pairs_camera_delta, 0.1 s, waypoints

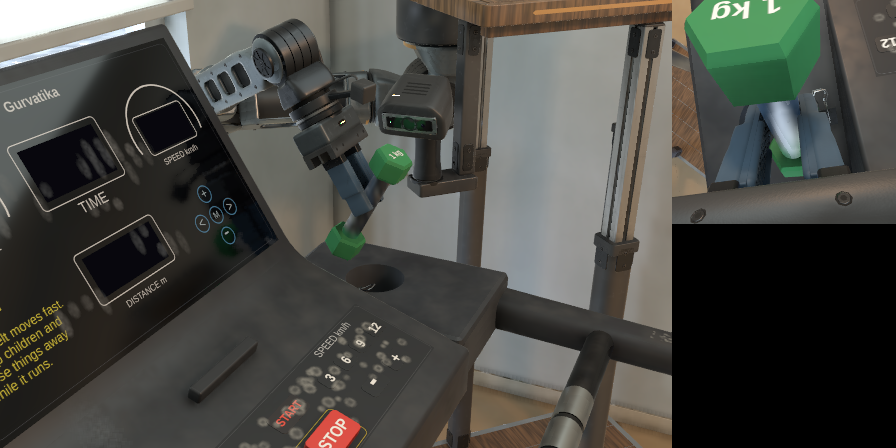R 40 -32 1079, 48 87 14, -46 38 -80, 25. Camera 1587, -2 -91 -42

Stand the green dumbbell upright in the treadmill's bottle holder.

position x=-1 y=-9 z=+12 rotation rx=-4.2 ry=+1.7 rz=-8.7 grip=-24
